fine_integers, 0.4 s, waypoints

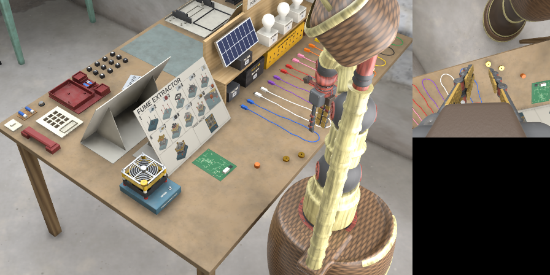R 279 -375 974, -1 0 -100, 22 98 0, 39. Base. Camera -290 1011 2323, 44 -56 -70, -78 -62 0
27928,-37460,97403,-3494,-31160,56,3908,0,0,0

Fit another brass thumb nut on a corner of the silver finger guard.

28733,-36767,95321,3677,-31156,-33,3909,1,-17,0
